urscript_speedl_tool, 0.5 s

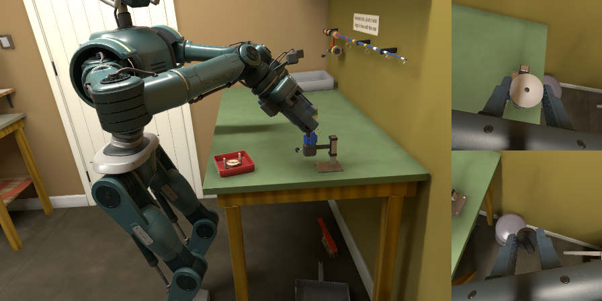R 163 278 723, 66 75 -11, 33 -42 -85, 28. L 214 302 925, 67 74 -6, -8 0 -100, 44. Base. Camera 503, -4 41 91, 99 10 0

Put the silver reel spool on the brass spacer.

speedl(in_tool([0.000, 0.000, 0.000, 0.00, 0.00, 0.00]), a=5) # right
rq_move(204) # right
speedl(in_tool([-0.006, 0.001, 0.009, 0.00, 0.00, 0.00]), a=5) # left
rq_move(166) # left
set_base([0.000, 0.000, 0.000])
